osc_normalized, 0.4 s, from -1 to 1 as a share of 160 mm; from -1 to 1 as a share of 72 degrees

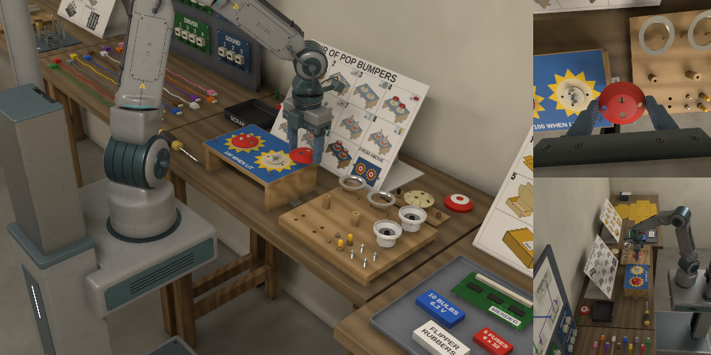R 412 -147 122, 0 0 -100, -1 -100 0, 70. Base. Camera -474 -1009 821, 56 63 -53, 75 -66 1

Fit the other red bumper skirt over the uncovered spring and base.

[-0.014, 0.503, -0.006, 0.000, 0.000, 0.000, -0.19, 0.000, 0.000, 0.000]
